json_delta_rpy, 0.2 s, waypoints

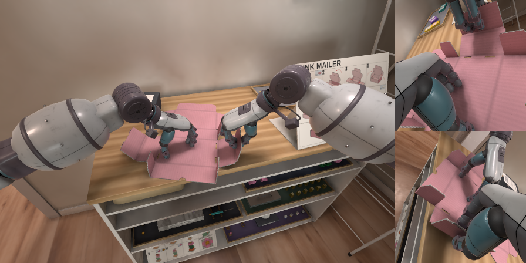R 687 -131 66, 15 -9 -98, 16 99 -7, 0, tips 22 44 152, 30 63 153, 6 64 153. L 705 66 22, 0 1 -100, -60 80 0, 79, tips 21 -9 153, 30 -110 154, 6 -108 154. Base. Head 0 41. Camera 225 0 513, 76 0 -65, 0 -100 0

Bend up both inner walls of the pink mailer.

{"right": {"position": {"x": 4.8, "y": 13.3, "z": 15.0}, "rotation": {"roll": -2.0, "pitch": 0.5, "yaw": -0.5}, "thumb": {"thumb_x": 0.1, "thumb_y": 8.0, "thumb_z": -2.0}, "index": {"index_x": 0.0, "index_y": -8.5, "index_z": -2.8}, "middle": {"middle_x": 0.1, "middle_y": -3.2, "middle_z": -0.9}}, "left": {"position": {"x": -1.0, "y": 2.5, "z": -18.0}, "rotation": {"roll": 1.9, "pitch": 1.5, "yaw": 0.1}, "thumb": {"thumb_x": 0.0, "thumb_y": 1.0, "thumb_z": 0.0}, "index": {"index_x": 0.0, "index_y": 1.1, "index_z": 0.5}, "middle": {"middle_x": 0.0, "middle_y": -0.9, "middle_z": 0.4}}, "base": {"forward": 0.1, "left": 0.0, "turn_left": 0.0}}
